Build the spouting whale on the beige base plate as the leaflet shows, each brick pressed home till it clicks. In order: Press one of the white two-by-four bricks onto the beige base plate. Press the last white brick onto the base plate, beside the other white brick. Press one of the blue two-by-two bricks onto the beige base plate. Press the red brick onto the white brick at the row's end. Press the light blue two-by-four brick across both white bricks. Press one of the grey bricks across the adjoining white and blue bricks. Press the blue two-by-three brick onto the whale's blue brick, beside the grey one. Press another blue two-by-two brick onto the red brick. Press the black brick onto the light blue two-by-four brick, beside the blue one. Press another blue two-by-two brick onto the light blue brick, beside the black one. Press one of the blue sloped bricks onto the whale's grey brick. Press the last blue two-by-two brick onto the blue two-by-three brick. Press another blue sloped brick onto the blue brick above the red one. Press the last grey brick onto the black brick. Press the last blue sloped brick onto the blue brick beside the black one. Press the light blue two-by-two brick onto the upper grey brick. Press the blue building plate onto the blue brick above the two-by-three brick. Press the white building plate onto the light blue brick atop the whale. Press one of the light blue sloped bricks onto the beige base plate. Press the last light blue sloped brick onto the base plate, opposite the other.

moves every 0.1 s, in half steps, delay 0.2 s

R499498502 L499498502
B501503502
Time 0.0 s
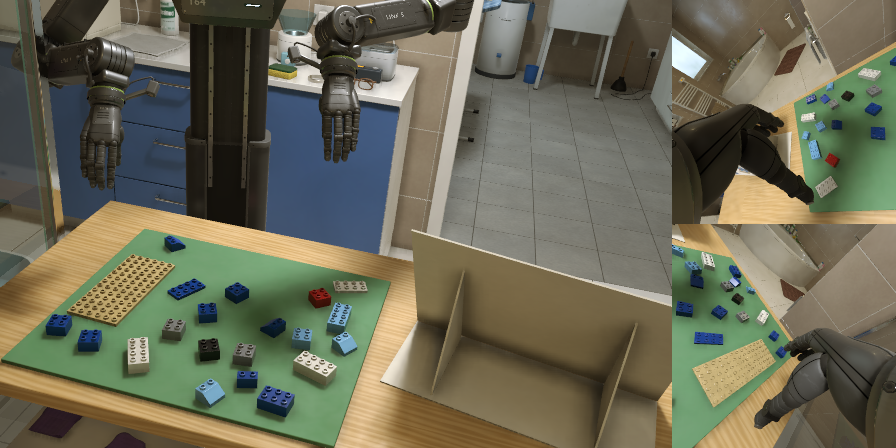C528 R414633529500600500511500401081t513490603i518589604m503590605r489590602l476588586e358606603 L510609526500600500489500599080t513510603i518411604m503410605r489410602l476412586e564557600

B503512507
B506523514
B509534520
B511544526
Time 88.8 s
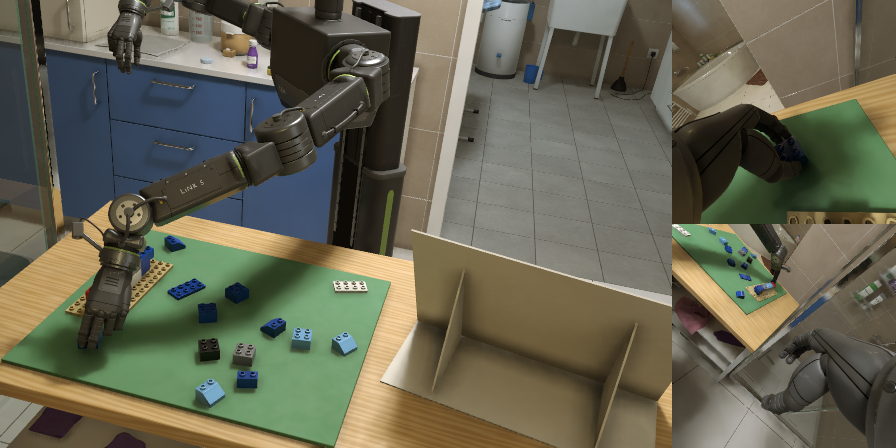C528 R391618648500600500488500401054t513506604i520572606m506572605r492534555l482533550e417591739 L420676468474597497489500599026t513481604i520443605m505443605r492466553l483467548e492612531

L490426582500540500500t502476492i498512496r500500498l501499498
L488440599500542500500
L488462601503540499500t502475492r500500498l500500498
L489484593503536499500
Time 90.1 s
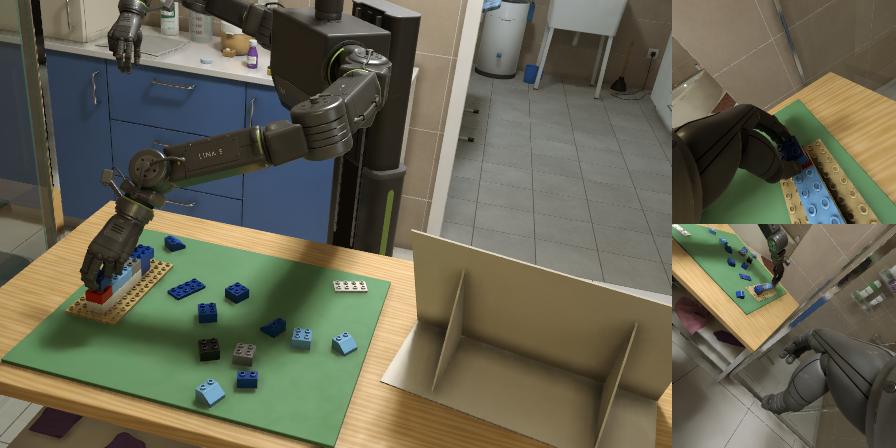C528 R391618648500600500488500401054t513506604i520572606m506572605r492534555l482533550e417592739 L417664492475597507527500596026t513481604i519443605m506443605r492465548l482465543e507601523

L500506504498502495500
L500508504
L501508503
L502508501
L502508501
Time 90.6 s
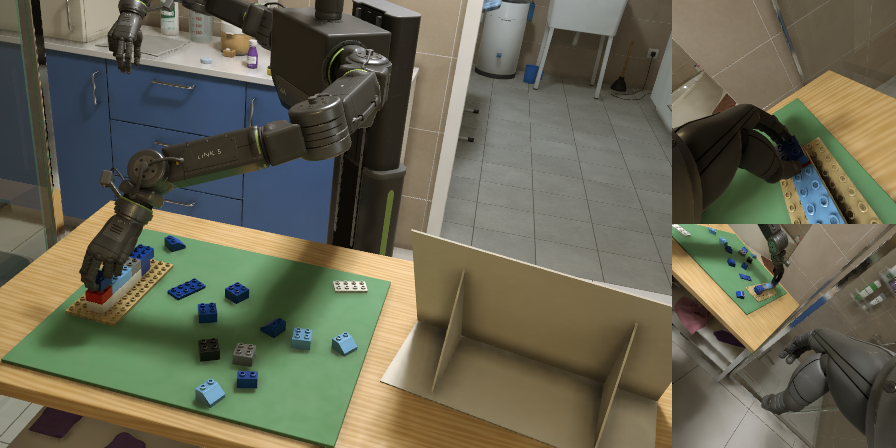C528 R391618648500600500488500401054t513506604i520572606m506572605r492534555l482533550e417592739 L417665492477597507528500596026t513481604i519443605m506443605r492465548l482465543e506601524

L502510501
L502514501
L502520501
L502522501
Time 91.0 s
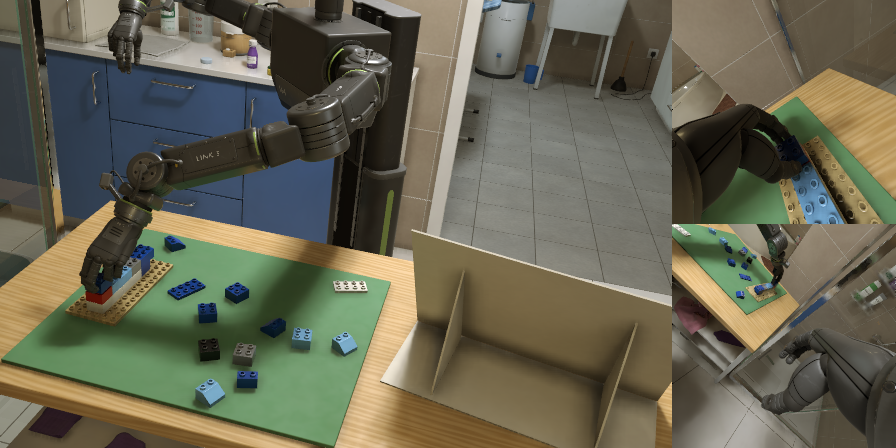C528 R391618648500600500488500401054t513506604i520572606m506572605r492534555l482533550e417592739 L417666492477597506528500596026t513481604i519443605m506443605r492465548l482465543e506601524

L502520501
hold
L502508501
L502502501
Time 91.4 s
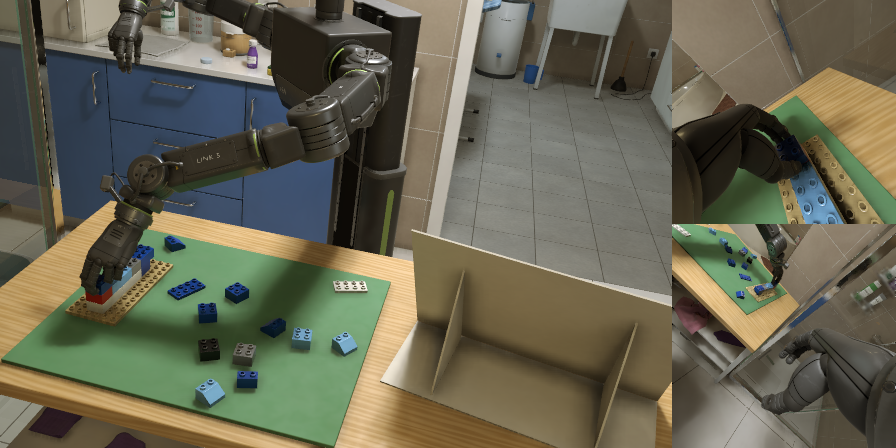C528 R391618648500600500488500401054t513506604i520572606m506572605r492534555l482533550e417591739 L417667492477597506528501596026t513481604i519443605m506443605r492465548l482465543e505602524

L502500501
hold
hold
hold
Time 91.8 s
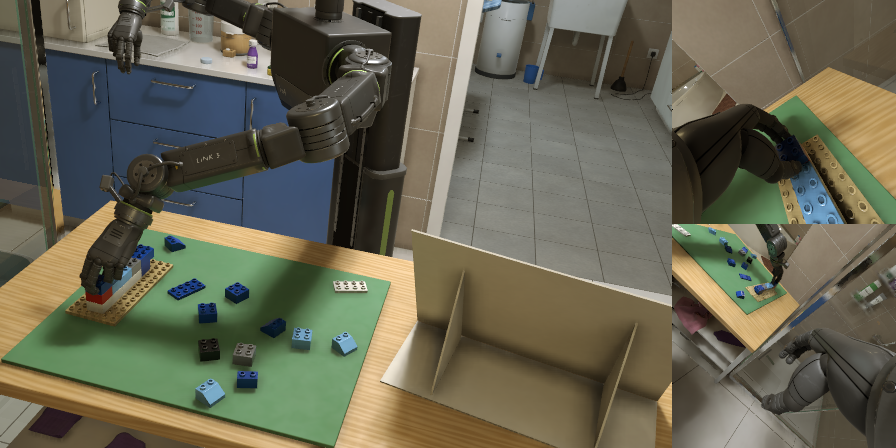C528 R391618648500600500488500401054t513506604i520572606m506572605r492534555l482533550e417592739 L417667492477597506528500596026t513481604i519443605m506443605r492465548l482465543e505602524

Lt500488497i500506499m500506498r500499500
L502500501t500501500i500501500m500501500r500500499
Li500499500m500499500r500501500
L502494501t500501500i500498500m500499500r500501500
L504472500498504499500t500501500i500498500m500498500
L508450497498508499500t500502500i500497500m500497500
L531446487497520496500t500508500i500492500m500491500r500500502l500501501
L556460477497532492500t500511500i500489500m500488500r500499504l500501504e561476486
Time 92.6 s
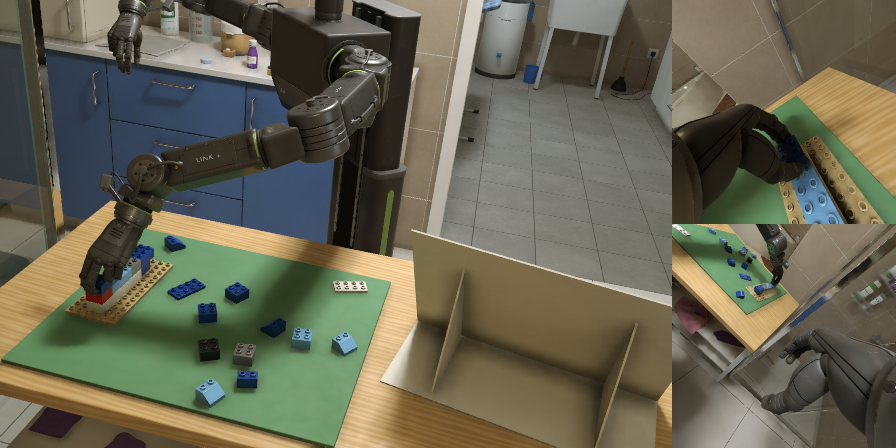C528 R391618648500600500488500401054t513506604i520572606m506572605r492534555l482533550e417592739 L417667492477597506528500596030t513484604i520440605m506441605r492466547l482465543e506602524

Re499492497 L577478467496540491500t500508500i500491500r500500504e574482486
L586496462496546491500
L589506460496548491500i500498500r500500502
L591510461496548491500r500500502l500500501
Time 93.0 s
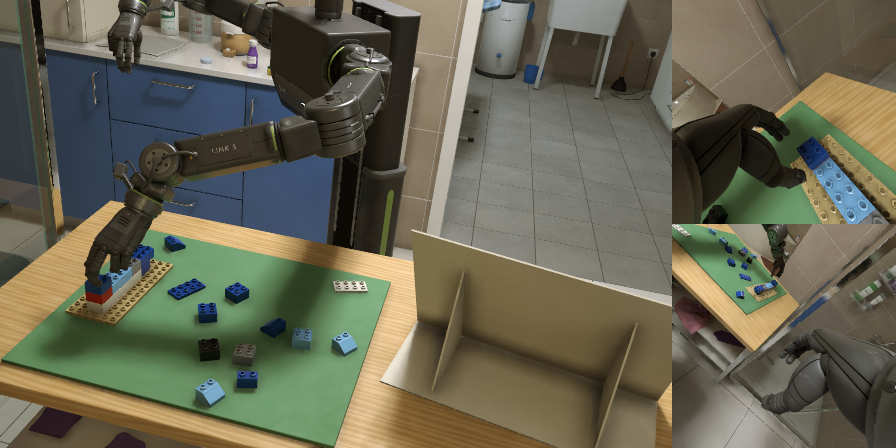C528 R391618648500600500488500401054t513506604i520572606m506572605r492534555l482533550e417591739 L423659489482598507541501591051t513493605i520430605m506429605r492466551l482467546e514598522

L591512461494548490500t499500500l500500501
L591512461493548492500r500500502l500500501
L591512461493548492500l500500501
L591512461492546494500r500500502l500500501
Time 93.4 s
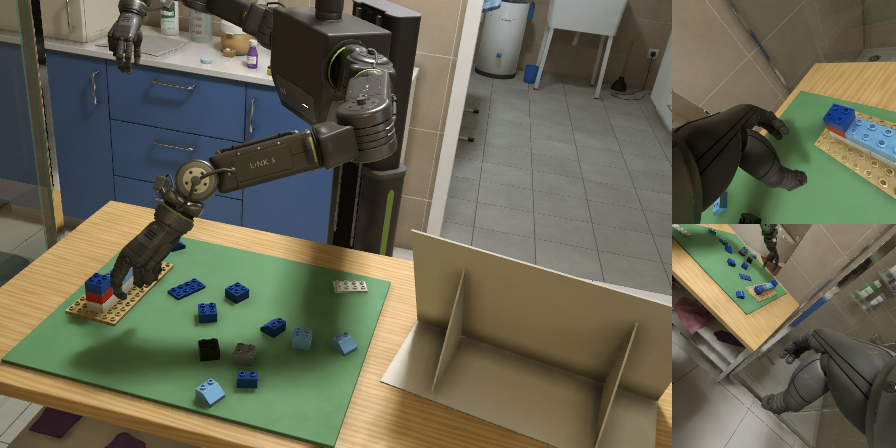C528 R391618648500600500488500401054t513506604i520572606m506572605r492534555l482533550e417591739 L436661484488599509561500579053t513494604i520428605m506428605r492466553l482467547e527598520

L591512461492548494500l501501502
L590512462490548493500
L589516464489548495500
L584522466489546495500
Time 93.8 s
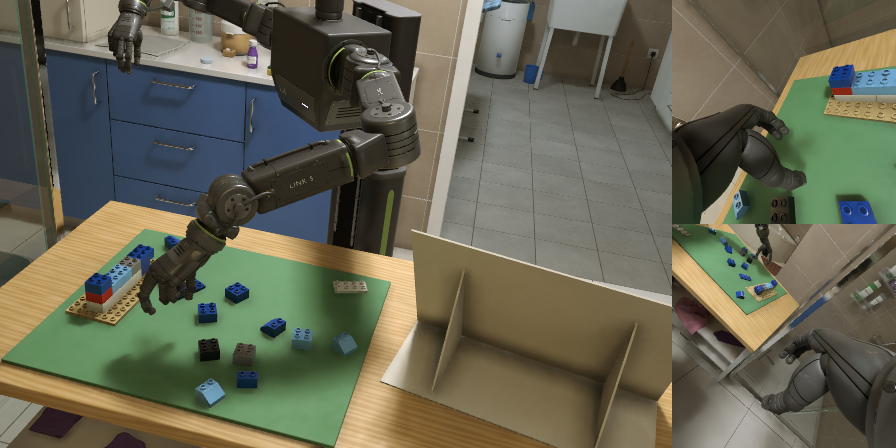C528 R391618648500600500488500401054t513506604i520572606m506572605r492534555l482533550e417591739 L452663476495600507581500558053t512494604i520428605m506428605r492466555l482467549e537600521

L567526473491538496500
L546530480493530496500
L525522490496520498500
hold
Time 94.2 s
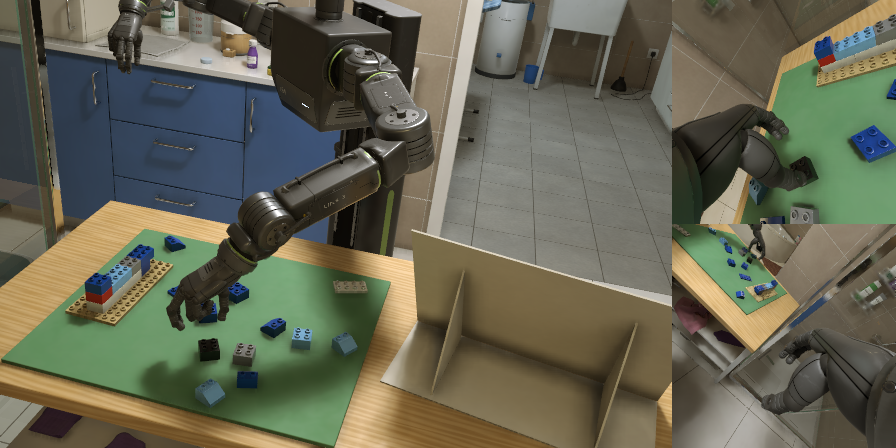C528 R391618648500600500488500401054t513506604i520572606m506572605r492534555l482533550e417591739 L465667470499600502593500537053t512494604i520428605m506428605r492466556l482468550e543602522

hold
hold
hold
hold
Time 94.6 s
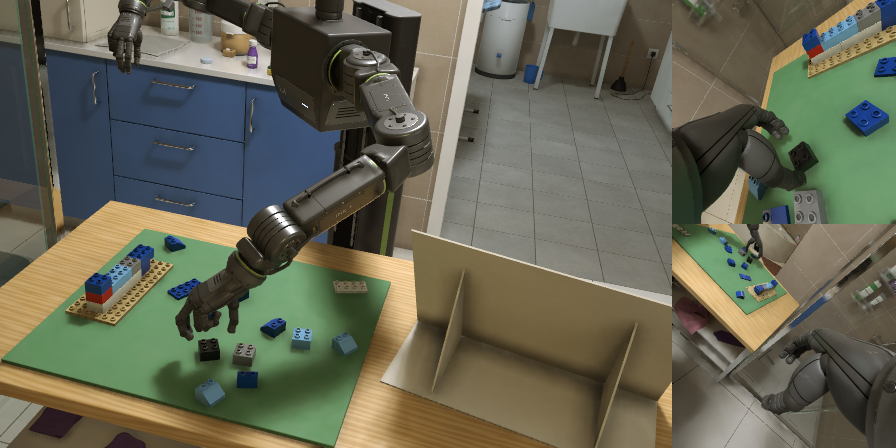C528 R391618648500600500488500401054t513506604i520572606m506572605r492534555l482533550e417591739 L468670469500600501596500528053t512494604i520428605m506428605r492466556l482468550e543604522

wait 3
L501498503
hold
hold
L497510501t500495500i500505500m499505500
L496522500
L496538500t500495500i500505500m500505500
L497546501t500495500i500505500m500505500
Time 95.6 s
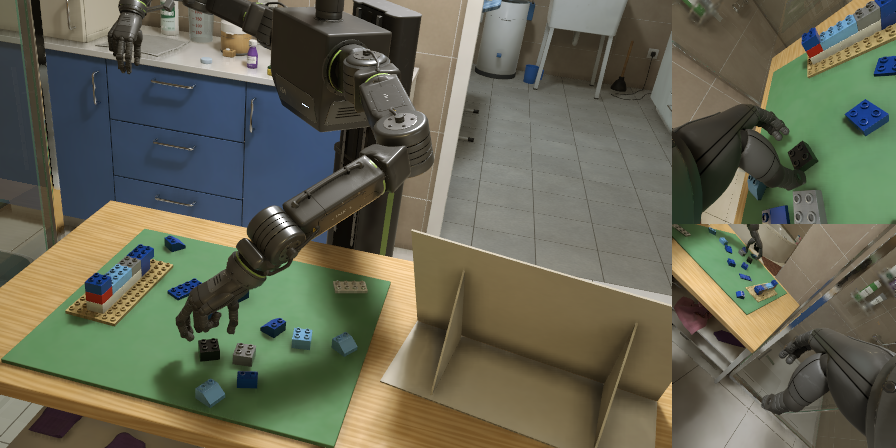C528 R391618648500600500488500401054t513506604i520572606m506572605r492534555l482533550e417591739 L468671469500600501596500528049t512492604i520431605m505430605r492466556l482468550e542604522

L500538500t500496500i500505500m500505500
L502522501497498501500t500496500i500505500m500505500
Lt500496500i500505500m500505500
Lt500496500i500505500m500505500
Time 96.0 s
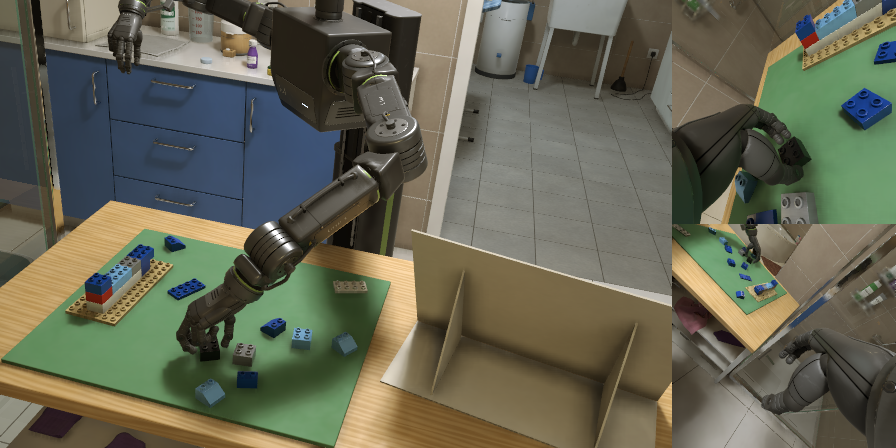C528 R391618648500600500488500401054t513506604i520572606m506572605r492534555l482533550e417591739 L468677468500600501596500528038t512487604i520436605m505436605r492466556l482468550e540607522

L501498503500500500500t500496500i500506500m500505500
L501498503t500496500i500506500m500506500
Lt500496499i500502499m500502499
Lt501486497i499505498m500505497r500500498l500499499
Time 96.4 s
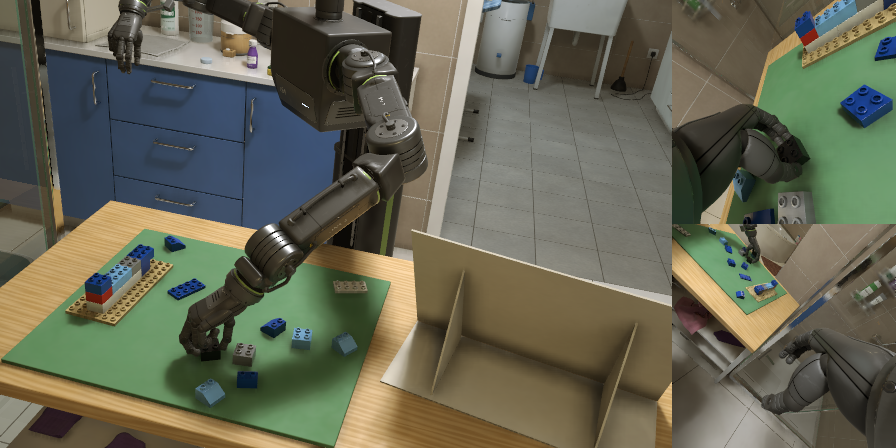C528 R391618648500600500488500401054t513506604i520572606m506572605r492534555l482533550e417591739 L468678468500600500596500529029t512484605i520442606m505442606r492466556l482468550e540607522

L501496503t502477494i499509497m500509496l500500498
L501488503t502475493i499511497m500511496r500500497
L496470504500504500500i499512497m499512496l501500498e502484501
L486452511500508500500i498513497r500500498l501500498
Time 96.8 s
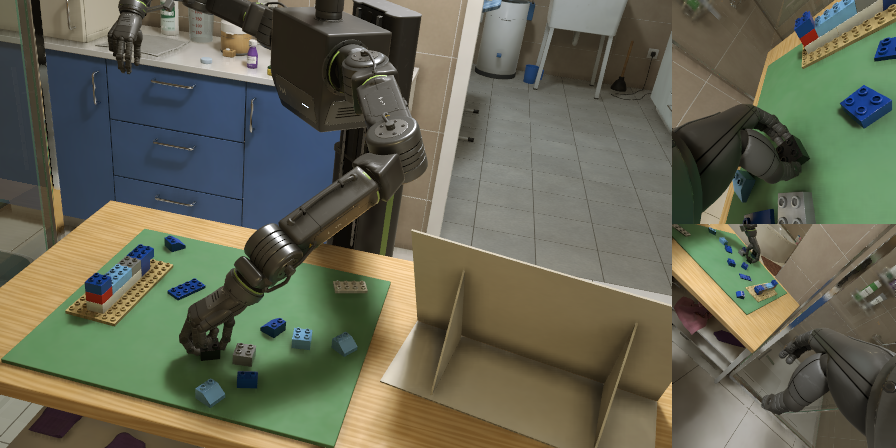C528 R391618648500600500488500401054t513506604i520572606m506572605r492534555l482533550e417591739 L468678469500600500596500529026t512482604i520443605m506442605r492466554l482467548e540607522

L459442529500518500500t503476493r500500498
L433442549500526500500r500500498l500500498
L410448564500530500500
L399456573500532500500t503475492r500500498l500500498
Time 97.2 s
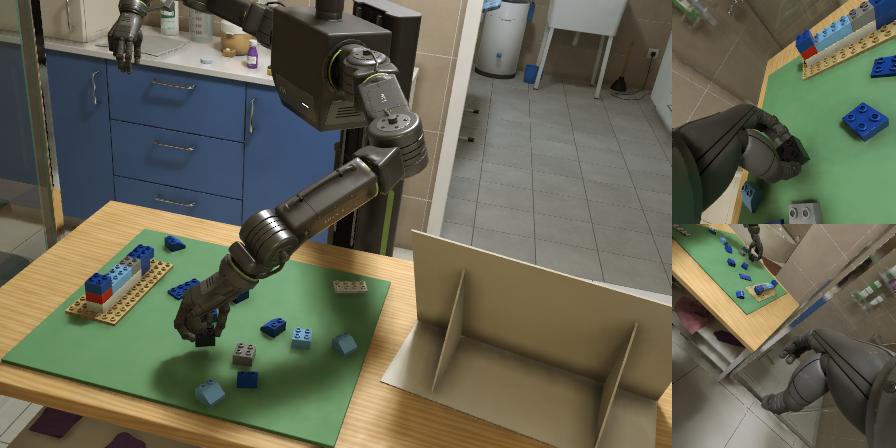C528 R391618648500600500488500401054t513506604i520572606m506572605r492534555l482533550e417590739 L464671471500600500597500523026t512482605i520443606m505443605r492466551l483467546e540604522

L395462575500534500500e436488495
Re498504499 L393464576500534500500r500500498l500499499
L393464576500534500500
L393466576502534501500
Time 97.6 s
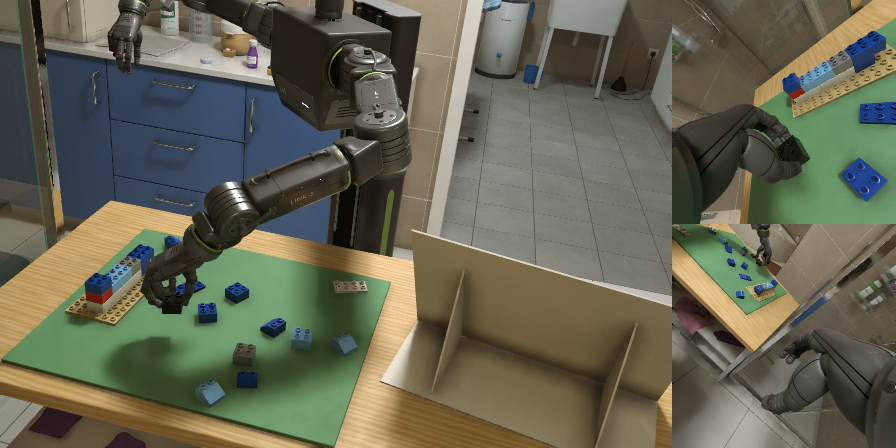C528 R391618648500600500488500401054t513506604i520572606m506572605r492534555l482533550e417590739 L448664482500600500600500506026t513482604i520443606m505443605r492466549l483467544e533603521

L393466576501536503500r499499499l500499499e410494506
L396472573501534503500
L410490564499530502500
L428512551499526502500
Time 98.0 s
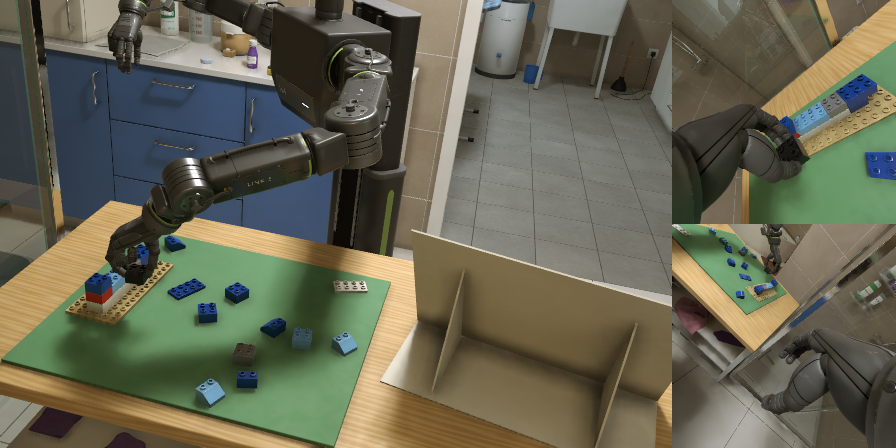C528 R391618648500600500488500401054t513506604i520572606m506572605r492534555l482533550e417591739 L431659494500600500599500487026t513482604i520443606m505443605r492466548l482466543e520602521

L456532534t502476493i499513496r500499499l500499500
L478540518
L494530508
hold
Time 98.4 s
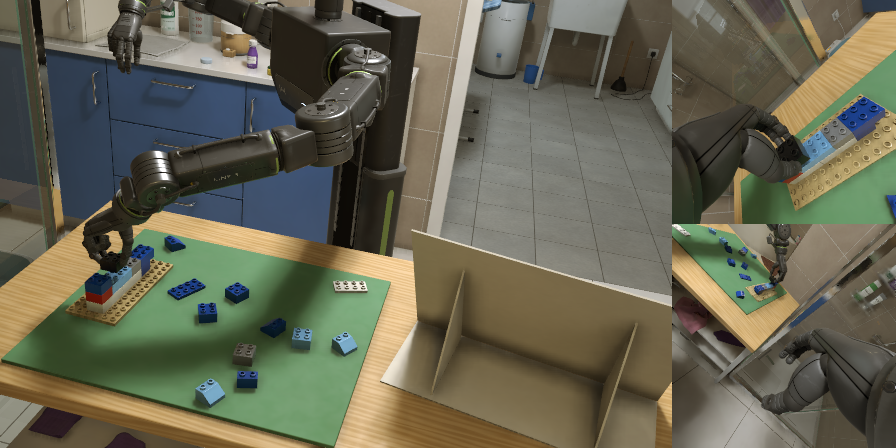C528 R391618648500600500488500401054t513506604i520572606m506572605r492534555l482533550e417591739 L420661501500600500596500474026t513482605i520443606m505443605r491465547l482465543e509603523

hold
hold
L502500501
hold
L500500500501500498500
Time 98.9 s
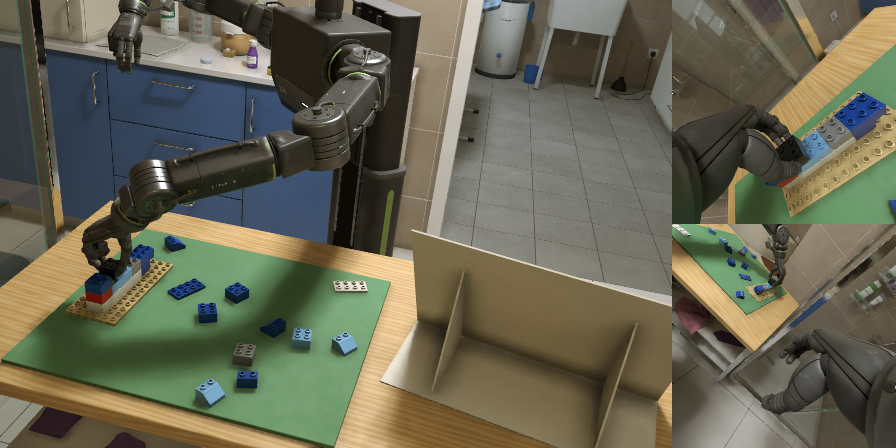C528 R391618648500600500488500401054t513506604i520572606m506572605r492534555l482533550e417591739 L419664502500600500596500473026t513482605i520443606m505443605r491464547l482465543e507605524

L497500496
L493502492504502497500
L493504492504502497500
L496506496
L501508498
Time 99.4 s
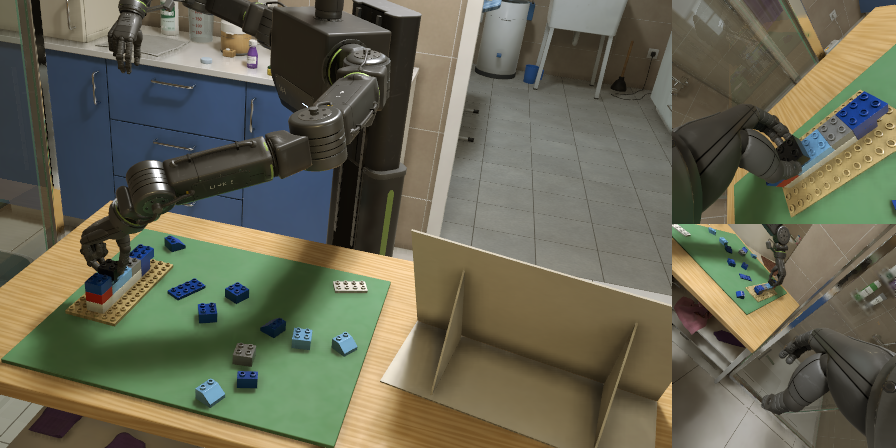C528 R391618648500600500488500401054t513506604i520572606m506572605r492534555l482533550e417591739 L419664501500600500596500473026t513482605i520443606m505443605r491464547l482465543e505606524

L502508501
L502510501
L502514501
L502518501
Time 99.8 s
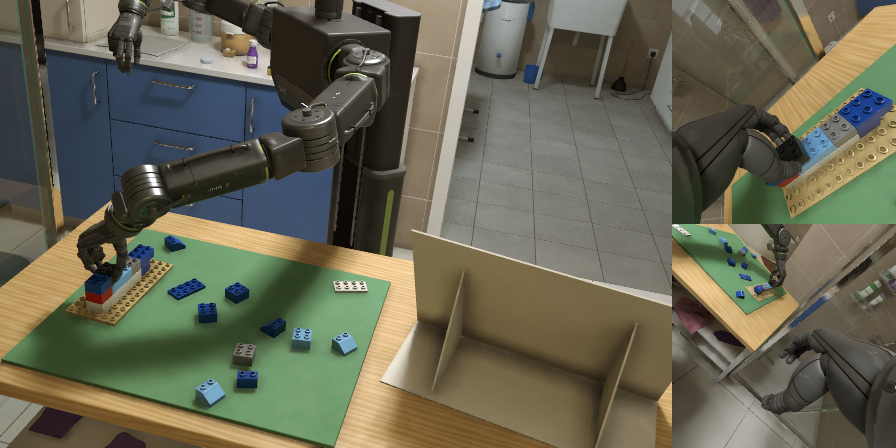C528 R391618648500600500488500401054t513506604i520572606m506572605r492534555l482533550e417591739 L418666500501600502596499472026t513482605i520443606m505443605r491464547l482465543e503607525

L502522501
hold
Lt501475492m500510497r500499500
L503508499
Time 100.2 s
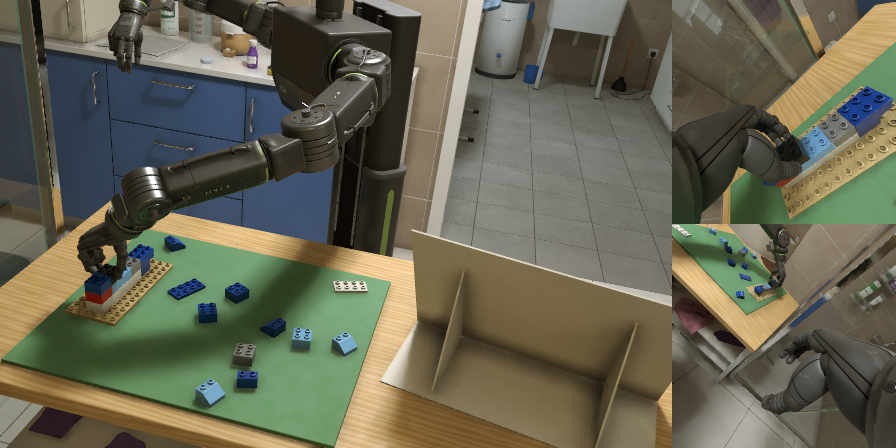C528 R391618648500600500488500401054t513506604i520572606m506572605r492534555l482533550e417591739 L418667500501600502596499472026t513482605i520444605m505443605r491464547l482465543e502608526

L503502499
L504500500
hold
hold
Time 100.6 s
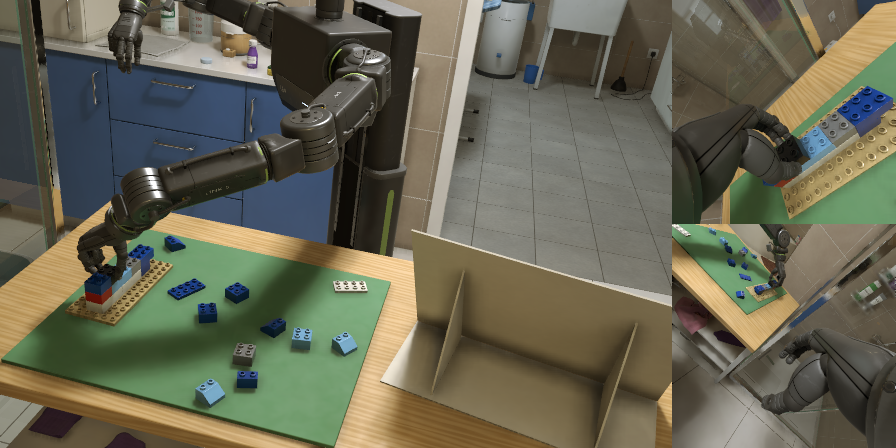C528 R391618648500600500488500401054t513506604i520572606m506572605r492534555l482533550e417591739 L418667500501600502596499472026t513482604i520444605m505444605r491464547l482464543e502608526

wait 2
L502500501t500487497i499506498m500505498
Lt500501500i500501500m500501500
L502498501i500499500m500499500
L504494500t500501500i500498500m500498500
L509470500500496500500t500501500i500498500m500498500
L519446498500492500500t500502500i500497500m500497500e530466488
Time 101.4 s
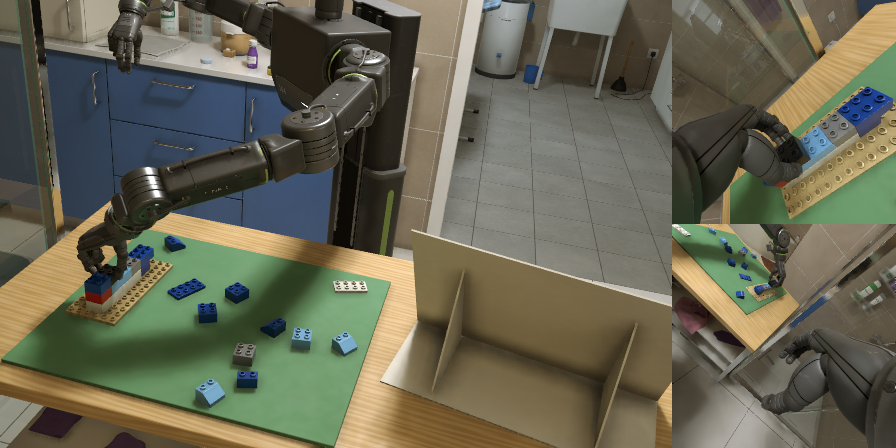C528 R391618648500600500488500401054t513506604i520572606m506572605r492534555l482533550e417591739 L418667500501600502596499472029t513484605i520443605m505443605r491464547l482464543e503608525

L555444494499482502500t500507500i500491500m500491500r500502502l500502502e572454476
L596462487499470502500t500510500i500487500m500487500r500501502l500501502e614458472
L628484486499462502500t500507500r500502505l500502504
L642500484500458500500r500500504l500501502
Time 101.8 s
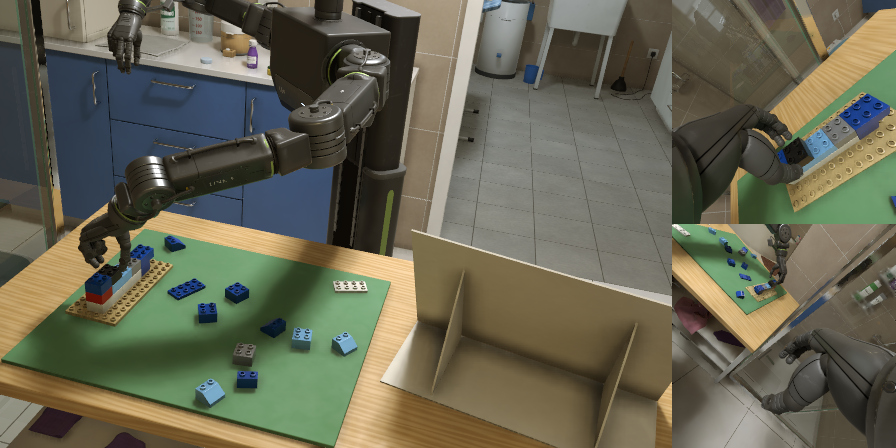C528 R391618648500600500488500401054t513506604i520572606m506572605r492534555l482533550e417591739 L420661500501600501597499476036t513487605i520438606m505438605r492464548l482465543e508603523

L647512484500456500500r500500502
L644520485500458500500r500500502l501500501
L634530486500460500500
L617540489500464500500
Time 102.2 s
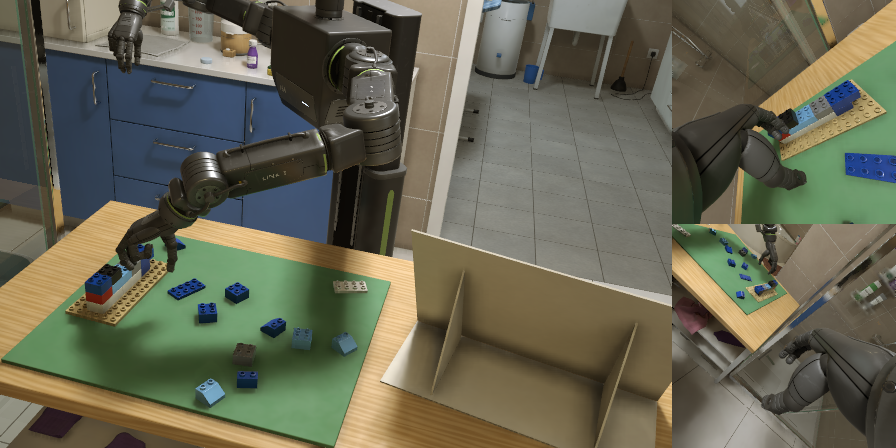C528 R391618648500600500488500401054t513506604i520572606m506572605r492534555l482533550e417590739 L438659497500600501600500495053t513494605i520428606m505428605r492466552l481467547e531599521

L585544491500470500500r500500502l500500501
L554546495500478500500l500500501
L528532498500486500500l500500501
Ll500500501
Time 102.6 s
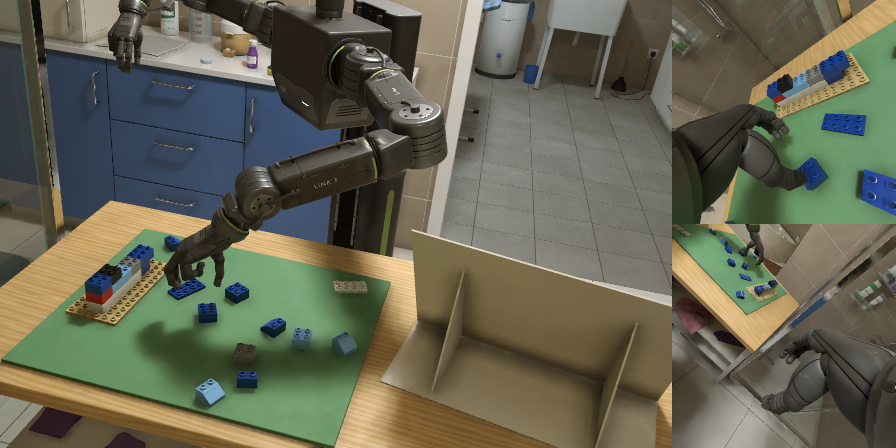C528 R391618648500600500488500401054t513506604i520572606m506572605r492534555l482533550e417590739 L460665494500600500598500519054t513494605i520427606m505427605r492466554l482467548e549600523

Ll500500501
Ll500500501
hold
hold
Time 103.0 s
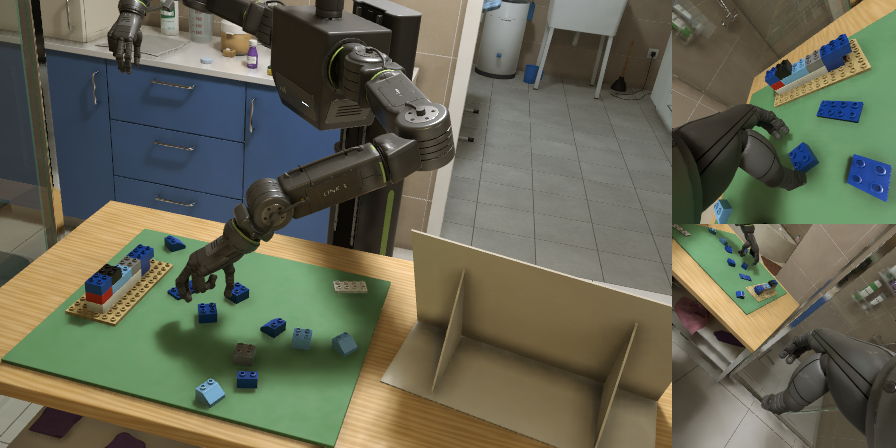C528 R391618648500600500488500401054t513506604i520572606m506572605r492534555l482533550e417590739 L463670494500600500597500524054t513494605i520427606m505427605r492466555l482467549e551601524

L500512500t500497500i500502500m500503500
L496524498500498500500t500495500i500505500m500505500
L498540499m500505500
L498546499t500495500i500505500m500505500
L502538501t500496500i500505500m500505500
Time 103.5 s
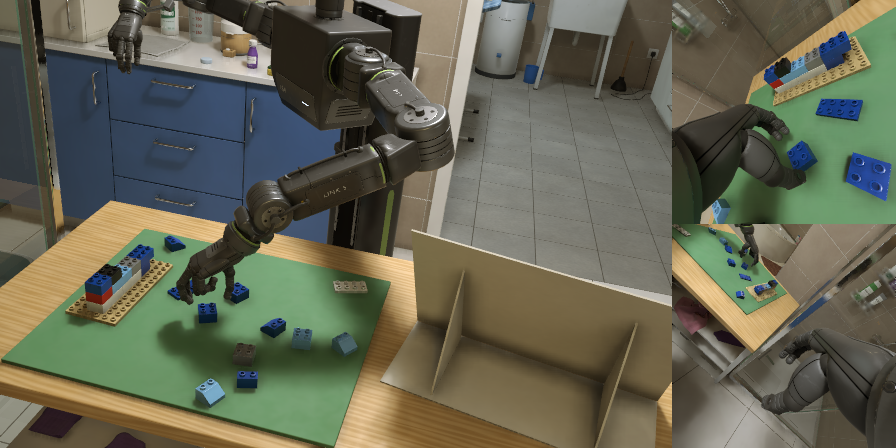C528 R391618648500600500488500401054t513506604i520572606m506572605r492534555l482533550e417590739 L463671494500600500597500525049t513492605i520429606m505430605r492466555l482467549e551601524

Lt500496500i500505500m500505500
Lt500496500i500506500m500505500
Lt500496500i500506500m500505500
Lt500496500i500506500m500505500
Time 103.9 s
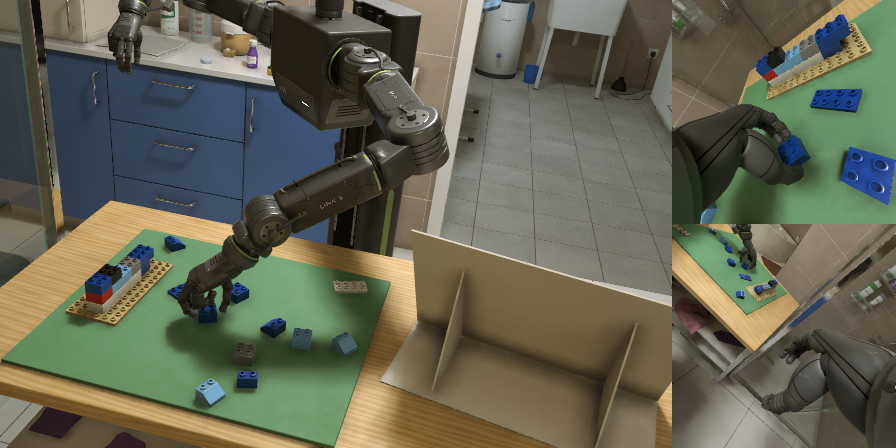C528 R391618648500600500488500401054t513506604i520572606m506572605r492534555l482533550e417590739 L463678493500600501597500525038t513487605i520436606m505436605r492466555l482467550e548602523

Lt500496500i500506500m500505500
Lt500501500i499502500m500506500
Lt500491498i499505498m500504498
L502496501t501481496i499508498m500507497r500500498l501500498
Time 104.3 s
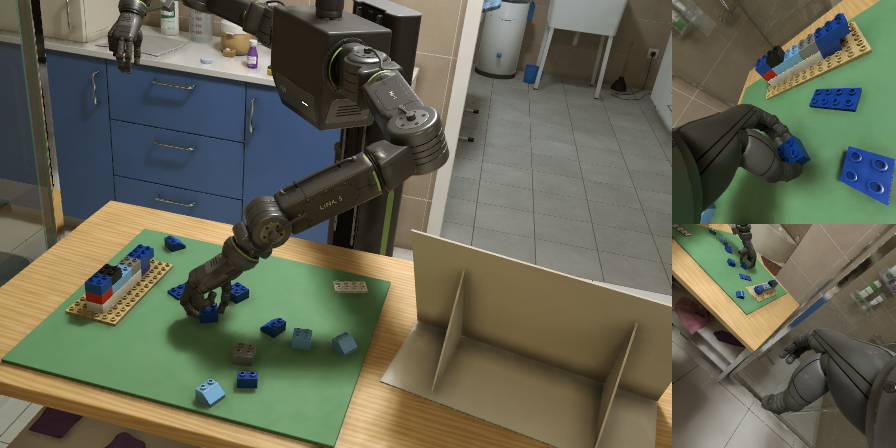C528 R391618648500600500488500401054t513506604i520572606m506572605r492534555l482533550e417590739 L463678493500600500597500525029t513484605i521442606m505442606r492466555l482467550e548602523

L499490502t502473492i499511497m499509496
L496470504500504500500t502475493m499510496r500500498
L486452506500510500500t503475492i498513496m499512495r500500498l500500498
L461436516500518500500r500500498
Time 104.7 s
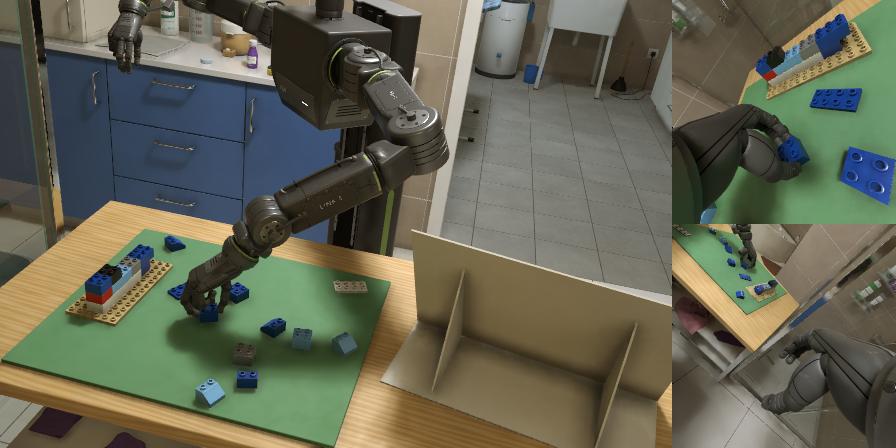C528 R391618648500600500488500401054t513506604i520572606m506572605r492534555l482533550e417590739 L463677493500600501597500525026t512482604i520443605m505443605r492466554l482467548e548602523

L433432527500526500500r500500498l500500498
Re499500497 L409432535500532500500e434484485
L395438539500536500500t502476492m500512496r500500498l500499498
L389442543499538502500
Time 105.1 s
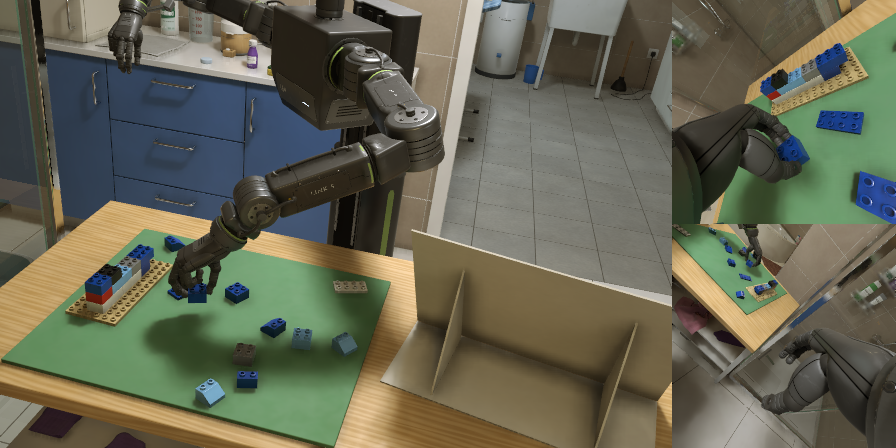C528 R391618648500600500488500401054t513506604i520572606m506572605r492534555l482533550e417590739 L456668496500600500599500516026t513481604i520443605m505443605r492466551l482467546e547601523

L386446544499538502500
L386456546499536502500r500499498l500499499
L386472546500536500500
L402500540500532500500
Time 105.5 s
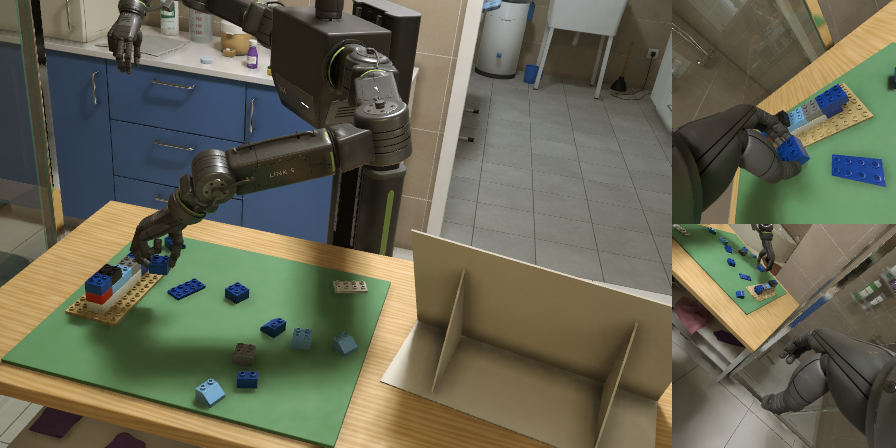C528 R391618648500600500488500401054t513506604i520572606m506572605r492534555l482533550e417590739 L441660501500600500600500498026t513481604i520443605m505443605r492466550l482466544e533599521

L423526533499528502500
L452540521499522502500r500499499l500500499e438522512
L477542511499514502500
L491530504
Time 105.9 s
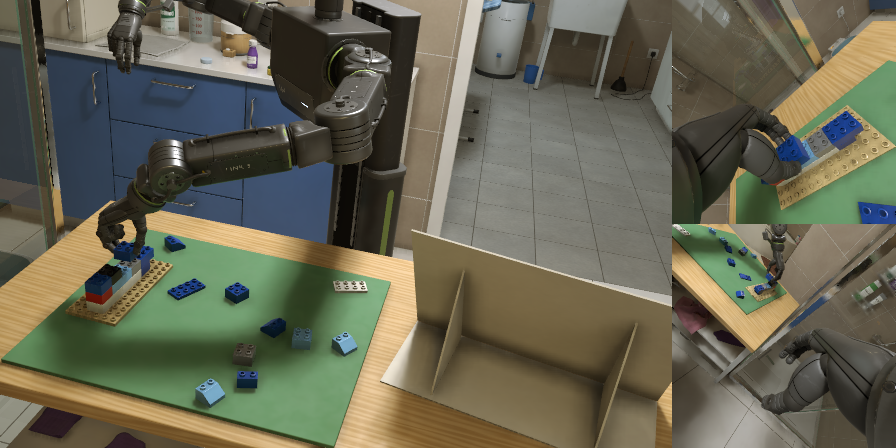C528 R391618648500600500488500401054t513506604i520572606m506572605r492534555l482533550e417590739 L423659508501600500597500478026t513481604i520443605m505443605r492465548l482465543e516600521

hold
hold
hold
hold
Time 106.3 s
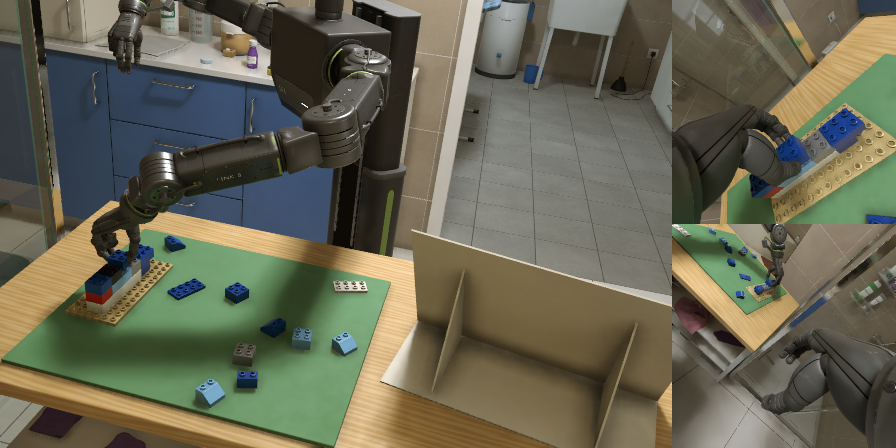C528 R391618648500600500488500401054t513506604i520572606m506572605r492534555l482533550e417591739 L421664509500600500596500473026t513481604i520443605m505443605r492464547l482465543e512603522

hold
hold
hold
L504498500
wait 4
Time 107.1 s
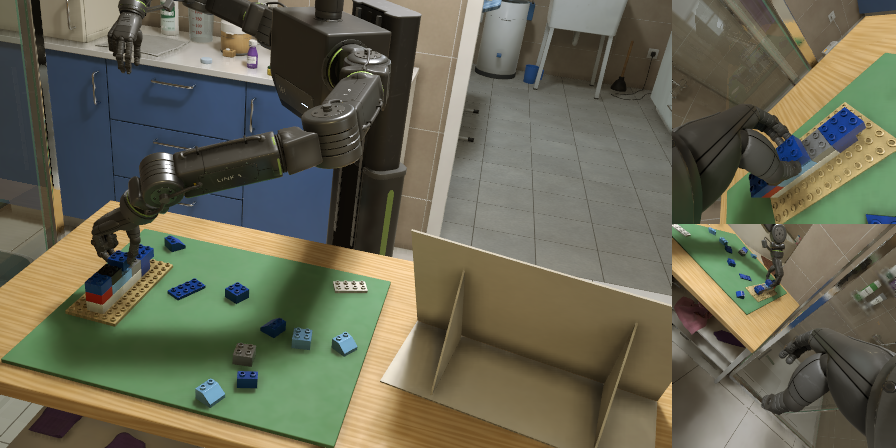C528 R391618648500600500488500401054t513506604i520572606m506572605r492534555l482533550e417591739 L421664509500600500596500473026t513481604i520443605m505443605r492464547l482465543e512603522

L498500499502500501500
L497502496504498502500
L497504496
L499506497
L500506500
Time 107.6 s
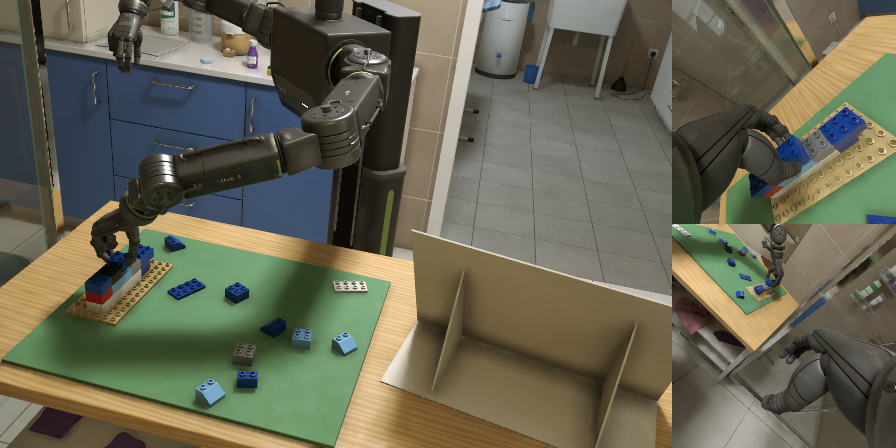C528 R391618648500600500488500401054t513506604i520572606m506572605r492534555l482533550e417591739 L421664508500600501596500473026t513481604i520443605m505443605r492464547l482465543e511604523

L502508501
L502510501
L502514501
L502518501
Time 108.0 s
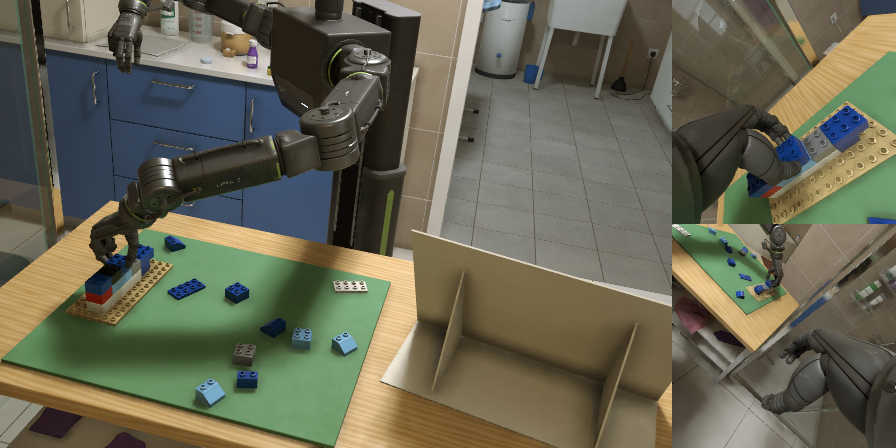C528 R391618648500600500488500401054t513506604i520572606m506572605r492534555l482533550e417591739 L420666508499600502597501474026t513481604i520443605m505443605r492464547l482465543e511604523

L502522501
hold
hold
L502508501
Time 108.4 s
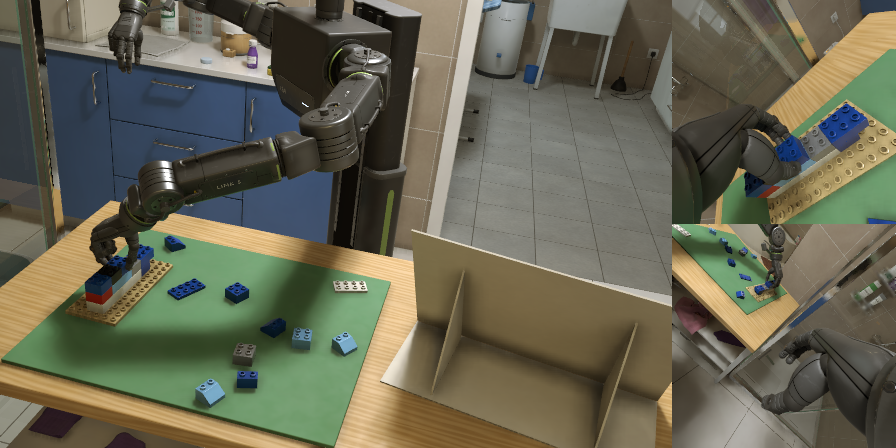C528 R391618648500600500488500401054t513506604i520572606m506572605r492534555l482533550e417591739 L420667508499600501597501474026t513482604i520443605m505443605r492464547l482465543e510605523

L503502499
L503500499
hold
hold
hold
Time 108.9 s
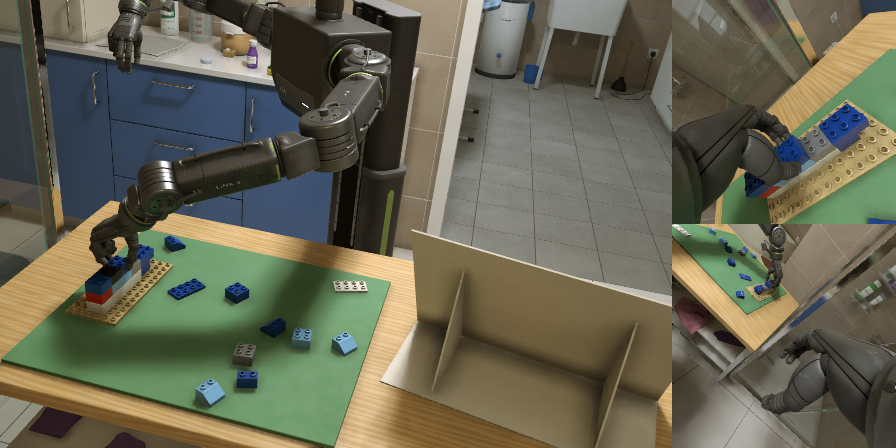C528 R391618648500600500488500401054t513506604i520572606m506572605r492534555l482533550e417591739 L420667508499600502597501474026t513482604i520444605m505443605r492464547l482465543e510605523

L504500502t500487498i499506499m500506498
Lt500501500i500501500m500501500
L502498501i500499500m500499500
L504494500t500501500i500499500m500498500
L507470499500496500500t500501500i500498500m500498500
L514448498500490500500t500502500i500497500m500498500
L541444489500478500500t500507500i500490500m500492500r500500501l500501503
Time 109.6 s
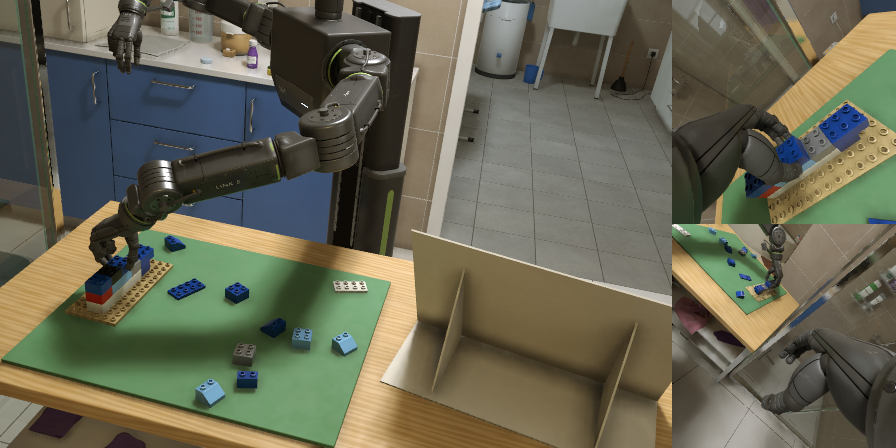C528 R391618648500600500488500401054t513506604i520572606m506572605r492534555l482533550e417591739 L420667508499600502597501474030t513484604i520442606m506441605r492464547l482465543e511605523

Re497500496 L572458482500466500500t500510500i500487500m500488500r500503503e582462487
L597480475500456500500t500508500r500502505l501502505
L609498474500452500500t500504500r500501503l500500503
L614508474500450500500i500499500r500500502l500500503
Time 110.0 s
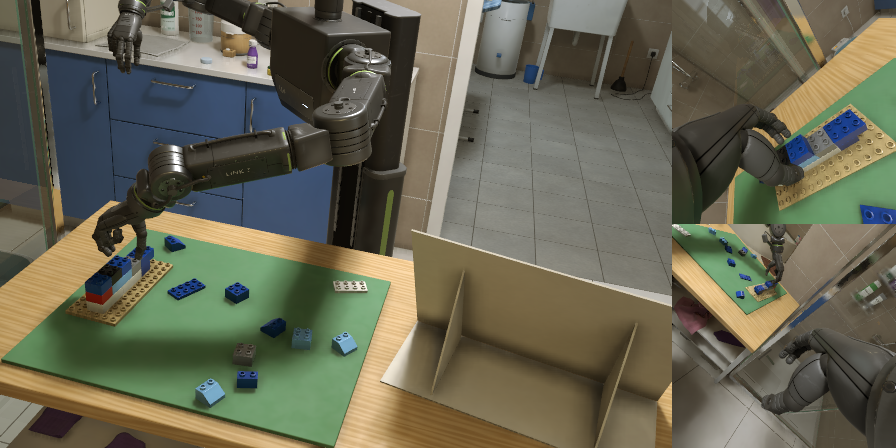C528 R391618648500600500488500401054t513506604i520572606m506572605r492534555l482533550e417591739 L424660507499600501598501481040t513488604i520435606m506436606r492464548l482466544e518601521

L614512474501450498500r500500502
L614512472501448498500
L614512472500448500500r500500502
L614512472500448500500r500500502l501501501
